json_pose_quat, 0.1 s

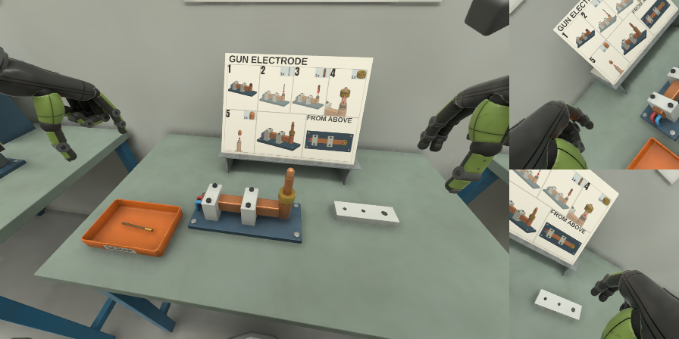R 353 -218 1141, -1 0 -100, 98 -20 -1, 80, tips 15 -1 124, 24 94 125, 6 94 125, -10 40 66, -21 39 60. L 353 341 1122, 0 0 -100, -95 30 0, 54, tips 15 1 124, 15 -94 126, 6 -43 74, -10 -41 66, -22 -39 59. Base. Head 9 41. Camera 104 13 1309, 74 11 -66, 15 -99 0
{"right": {"position": [0.353, -0.218, 1.141], "rotation": [0.003, -0.773, -0.634, 0.001], "gripper": 0.080, "thumb": [0.015, -0.001, 0.124], "index": [0.024, 0.094, 0.125], "middle": [0.006, 0.094, 0.125], "ring": [-0.010, 0.040, 0.066], "little": [-0.021, 0.039, 0.060]}, "left": {"position": [0.353, 0.341, 1.122], "rotation": [0.003, -0.593, 0.805, 0.000], "gripper": 0.054, "thumb": [0.015, 0.001, 0.124], "index": [0.015, -0.094, 0.126], "middle": [0.006, -0.043, 0.074], "ring": [-0.010, -0.041, 0.066], "little": [-0.022, -0.039, 0.059]}, "base": [0.000, 0.000, 0.000], "head": [0.151, 0.721]}

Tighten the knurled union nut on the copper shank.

{"done": true}
